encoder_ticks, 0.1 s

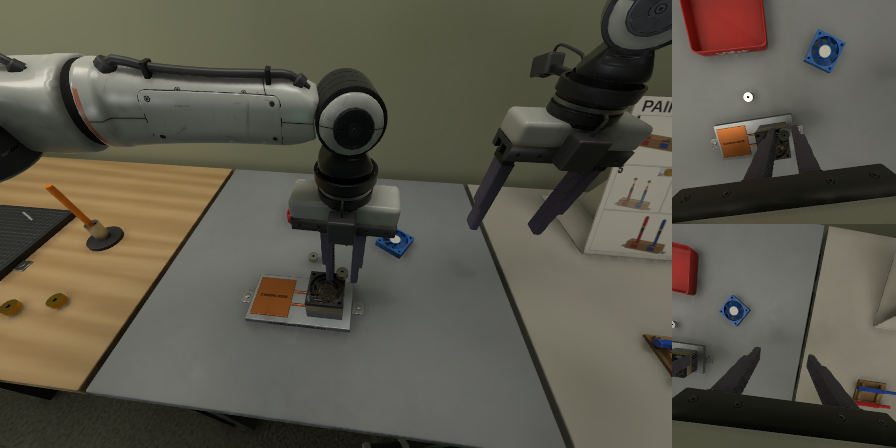R joints 110 61 -91 110 105 -102 61, 408 -292 147, 0 0 -100, -18 -98 0, 84. L joints 104 8 -95 97 103 -85 -104, 383 -34 75, 0 0 -100, -20 -98 0, 28. Torso joints 259. Base. Head -4 46. Camera 150 -6 429, 69 -5 -72, -7 -100 0
3296,2747,1012,3302,3239,888,2737,84,3226,2138,964,3148,3222,1078,868,28,259,0,0,2048,1999,2570

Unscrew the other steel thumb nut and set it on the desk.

3298,2747,1013,3301,3240,886,2737,84,3216,2139,979,3148,3211,1063,576,28,258,0,0,2048,2000,2570
